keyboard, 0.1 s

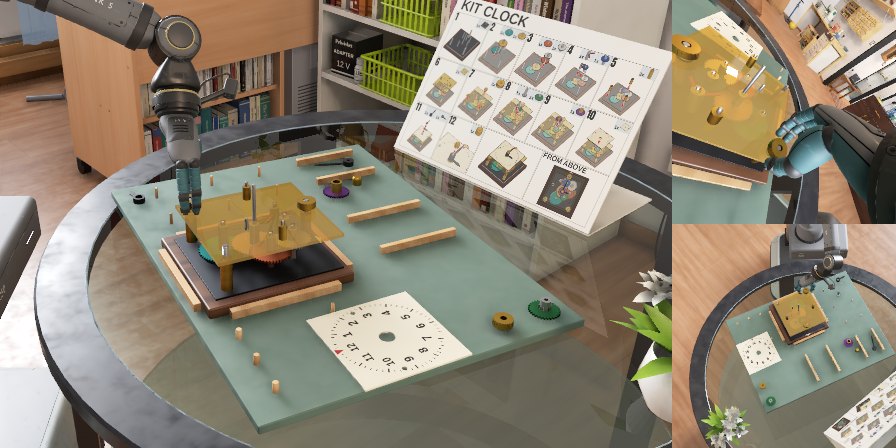R -186 551 1041, 0 100 0, 14 0 -99, 33, tips 12 17 104, 20 62 106, 6 62 105. Base. Camera 649, 1 49 87, 100 -3 0

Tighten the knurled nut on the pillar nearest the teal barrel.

> f1 q12
